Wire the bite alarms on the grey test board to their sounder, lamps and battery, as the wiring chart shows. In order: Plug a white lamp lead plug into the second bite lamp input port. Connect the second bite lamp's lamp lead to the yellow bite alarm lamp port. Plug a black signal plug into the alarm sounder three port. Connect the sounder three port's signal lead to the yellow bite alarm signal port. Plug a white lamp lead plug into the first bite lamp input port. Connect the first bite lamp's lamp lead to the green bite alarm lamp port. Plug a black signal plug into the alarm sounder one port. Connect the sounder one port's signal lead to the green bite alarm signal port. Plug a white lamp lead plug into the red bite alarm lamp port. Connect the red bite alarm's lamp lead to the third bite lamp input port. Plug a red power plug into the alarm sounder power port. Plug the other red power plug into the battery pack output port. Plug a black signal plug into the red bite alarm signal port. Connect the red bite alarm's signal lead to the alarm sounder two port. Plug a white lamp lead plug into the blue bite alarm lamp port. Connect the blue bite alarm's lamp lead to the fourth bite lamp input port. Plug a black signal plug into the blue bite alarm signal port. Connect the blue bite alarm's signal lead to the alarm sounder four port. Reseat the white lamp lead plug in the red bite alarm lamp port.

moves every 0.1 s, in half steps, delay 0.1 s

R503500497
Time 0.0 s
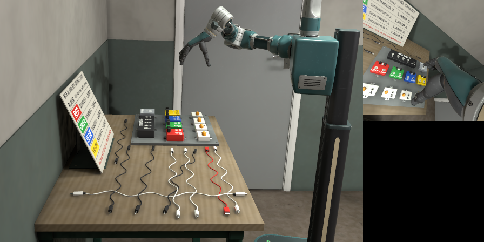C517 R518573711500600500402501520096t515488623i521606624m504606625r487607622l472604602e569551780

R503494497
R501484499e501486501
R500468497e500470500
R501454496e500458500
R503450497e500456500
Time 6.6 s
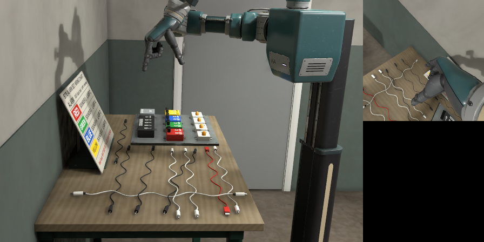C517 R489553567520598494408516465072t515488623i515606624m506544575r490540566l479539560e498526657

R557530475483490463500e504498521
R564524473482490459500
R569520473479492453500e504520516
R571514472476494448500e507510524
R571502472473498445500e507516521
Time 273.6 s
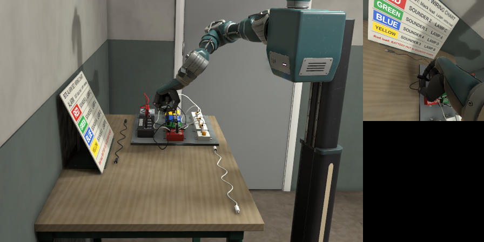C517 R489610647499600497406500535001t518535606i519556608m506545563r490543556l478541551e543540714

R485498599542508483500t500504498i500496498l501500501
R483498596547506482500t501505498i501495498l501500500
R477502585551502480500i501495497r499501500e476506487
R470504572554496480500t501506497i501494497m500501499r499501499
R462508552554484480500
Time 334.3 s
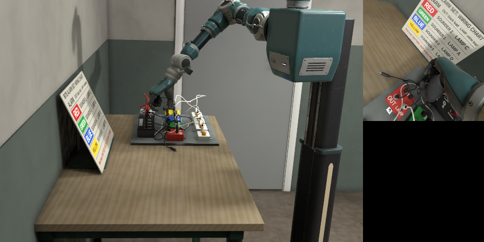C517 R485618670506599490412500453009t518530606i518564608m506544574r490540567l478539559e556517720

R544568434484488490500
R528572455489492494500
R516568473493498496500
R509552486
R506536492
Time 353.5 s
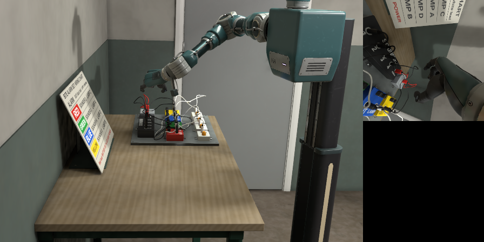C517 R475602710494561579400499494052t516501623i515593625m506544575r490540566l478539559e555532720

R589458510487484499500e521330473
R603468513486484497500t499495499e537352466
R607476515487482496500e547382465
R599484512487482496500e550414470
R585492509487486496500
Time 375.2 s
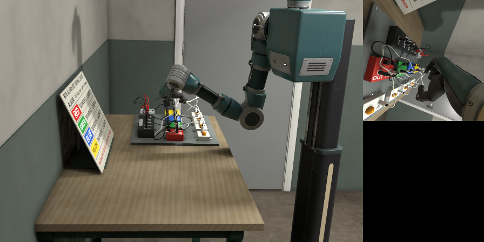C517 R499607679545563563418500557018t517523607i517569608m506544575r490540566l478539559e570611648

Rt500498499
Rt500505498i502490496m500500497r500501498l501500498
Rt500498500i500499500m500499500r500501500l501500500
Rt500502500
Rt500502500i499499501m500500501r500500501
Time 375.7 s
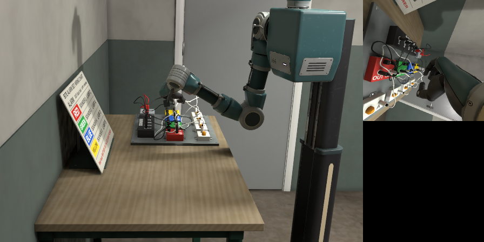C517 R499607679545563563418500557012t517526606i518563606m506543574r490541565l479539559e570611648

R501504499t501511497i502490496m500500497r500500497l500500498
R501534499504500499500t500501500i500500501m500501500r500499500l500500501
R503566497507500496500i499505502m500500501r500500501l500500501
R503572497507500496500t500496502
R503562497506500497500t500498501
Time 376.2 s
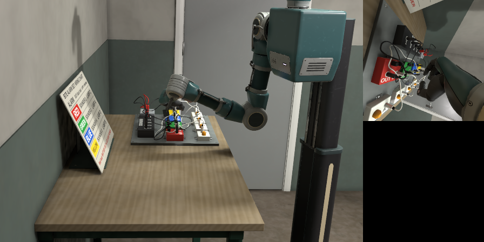C517 R499617679546560565418501557010t517529605i518564608m506544574r490540566l479539560e573611647

R501546499
R501532499501498499500
R501516499
hold
hold
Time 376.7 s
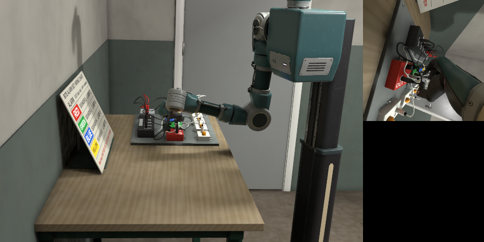C517 R499626679547558567418500557012t517528606i517566608m507543574r490540566l479539560e577611647

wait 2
R508512506
R513526513
R514528514
R513524513
R510518510
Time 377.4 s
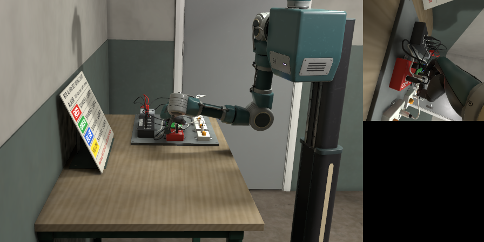C517 R502632682547558567418501557012t517528606i517566608m507543574r490540566l479539560e580611648

R508514509
hold
hold
Rt500502500i500497500
Rt500505500i500495500
hold
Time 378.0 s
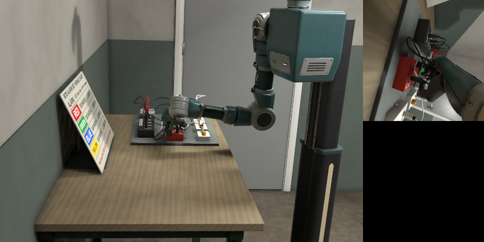C517 R502634683547558567418500557011t517528606i517565608m507543573r490540566l479539560e581611648

Ri500495500
Rt500502500i500495500
Ri501495500
Rt500502500i501494500
Rt501500500i500499499
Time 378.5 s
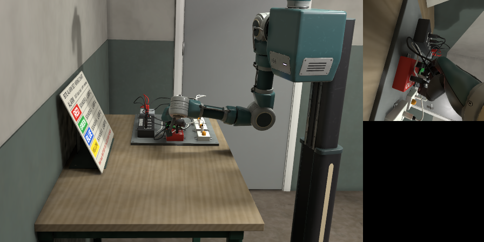C517 R502634683547558567418500557002t517534606i518558609m507543573r490540566l479539560e581611648

Rt501509496i502490494m500500499r500500498l500500499
Rt502519489i504481487m500500497r500500497l500500497
Rt503525484i505476482m500500497l501500497
Rm500500497r500500497
Rm500500497r500500497l501501498
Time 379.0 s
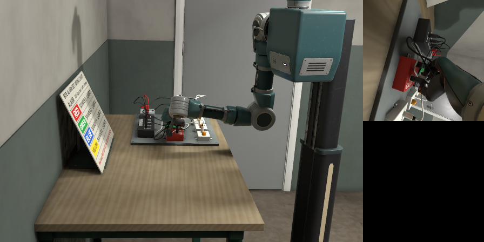C517 R502634683547558567418500557000t518536605i519556607m507544571r490540563l479539557e581611648

Ri505477483m500500497l500500498
Rm500500497r500500497l500500498
Rm500500497l500500498
R504496499m500500497r500501497l500501498
R503492497
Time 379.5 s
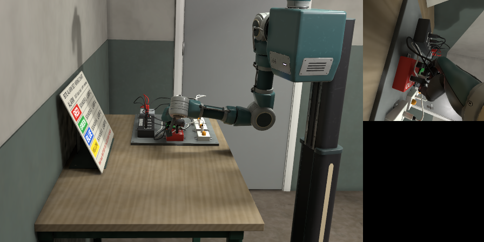C517 R502634683547558567418500557000t518536605i519556608m507544566r490540560l479540554e581611648

R501488499t503523484m500501498r500501498l500501498
R501486499
R501482499i506476481m500501498r500501498l500501498
R503488497
R503492500
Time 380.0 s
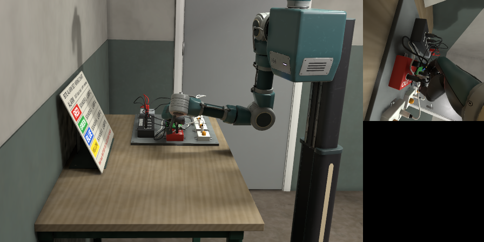C517 R502631683546558567418500557000t517537605i519556608m507545563r490542557l478541551e581611648

R501494501r499501499
R501496499e499500510
hold
hold
hold
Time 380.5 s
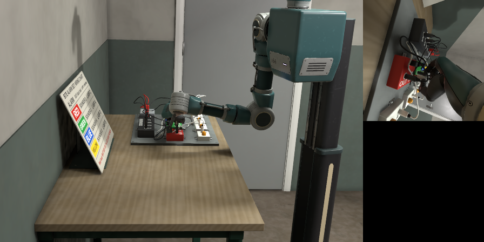C517 R502630683547558567418500557000t517537605i519556608m507545562r490543556l478542551e581611650

hold
R500502497
R497506494
R499508496
R501506499
R504502504
R507500510
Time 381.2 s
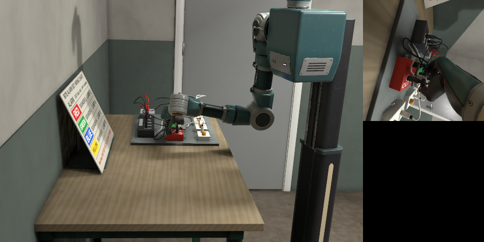C517 R502632683547558567418500557000t517537605i519556608m507545562r490543556l478542551e580611649

R508500514
R507500516
R507498516e504498518
R506498514e503496525
hold
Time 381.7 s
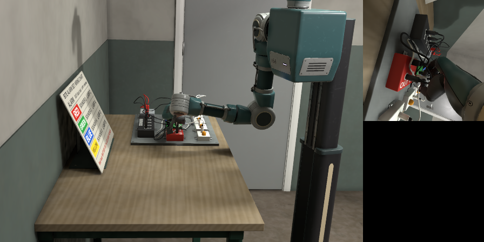C517 R503632687547558567418500557000t516537605i519556608m507545562r490543556l478542551e582611653

hold
R500496489e496500507
R499494482e491498508
R494492480e490500501
R496494482e490500496
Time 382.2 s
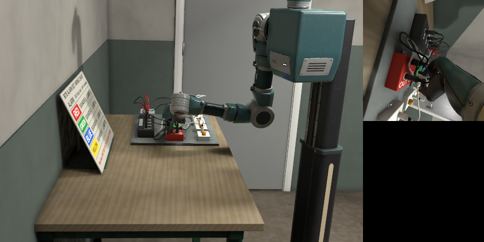C517 R503631686546558567418500557000t516537605i519556608m507545562r490543556l478542551e581610655

R499496487
hold
hold
hold
hold
R501504499
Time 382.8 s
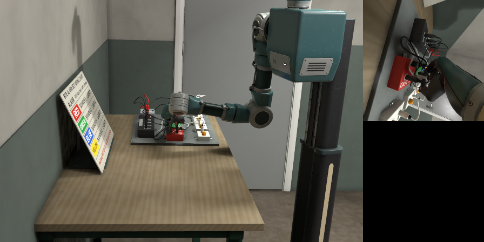C517 R502631683547558567418500557000t516537605i519556608m507545562r490543556l478542551e580610654

R501508499
R503504503
R508500509
R513500513
R513500516
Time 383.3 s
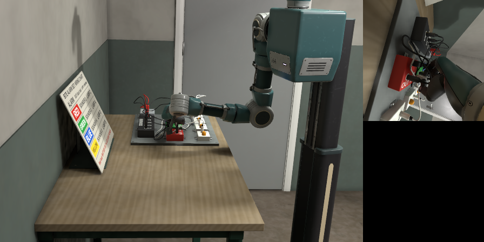C517 R503632685547558567418500557000t516537605i519556608m507545562r490543556l478542551e581610655

R514498517
R515500516
R513500516
R511500514
R508498509
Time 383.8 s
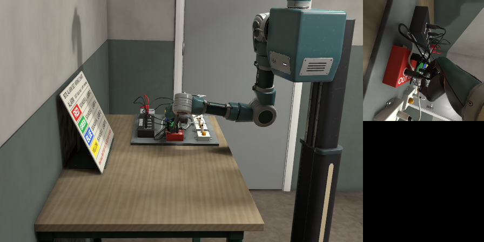C517 R506632690547558567418501557000t516537605i519556608m507545562r490543556l478542551e585610657

hold
R501496496
R499492493
R493492484
R486494474
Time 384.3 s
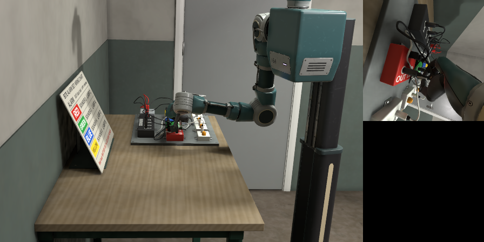C517 R506631689546558567418500557000t516537605i519556608m507545562r490543556l478542551e585610657

R482498470
R482498470
R490500482
hold
hold
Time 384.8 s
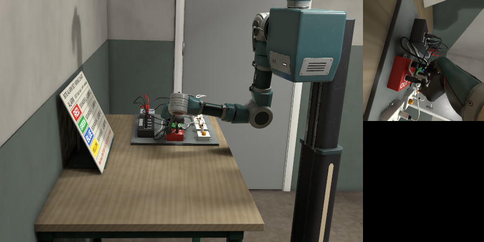C517 R502631683547558567418501557000t516537605i519556608m507545562r490543556l478542551e580610653

hold
hold
R504498499504498507500t505522486i506477483r500501500
R506498500510498513500t504518489i504480487
R506500500t503514492i503484490
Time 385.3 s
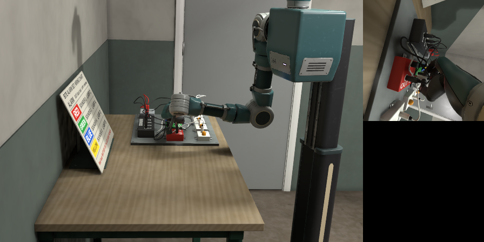C517 R502631684544558569417496556000t516537605i519556608m507545562r490543556l478542551e581610654

R504504499t503512494i503486492
R501506499t503510495i502487493
R501506499t503509496i502489494
R501506499t502508496
R503506497i500490494
